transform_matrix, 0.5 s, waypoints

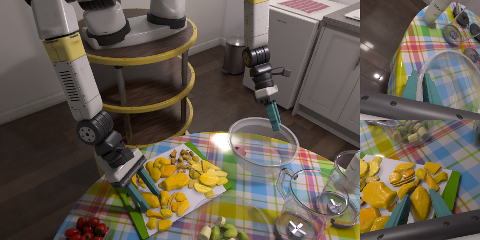R 678 -284 25, 53 29 -80, 48 -88 0, 43. L 693 218 76, 65 -6 -76, 32 -89 34, 14. Camera 1103 -463 703, -64 42 -64, 54 84 1
right matrix: 0.704 0.476 0.527 0.678 0.381 -0.879 0.286 -0.284 0.599 -0.001 -0.800 0.025; gripper: 0.043
left matrix: 0.689 0.316 0.652 0.693 0.461 -0.886 -0.058 0.218 0.560 0.340 -0.756 0.076; gripper: 0.014

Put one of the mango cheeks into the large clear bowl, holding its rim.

right matrix: 0.705 0.476 0.526 0.680 0.380 -0.879 0.287 -0.273 0.599 -0.002 -0.801 0.063; gripper: 0.042
left matrix: 0.689 0.317 0.652 0.693 0.461 -0.886 -0.057 0.218 0.559 0.340 -0.756 0.076; gripper: 0.011
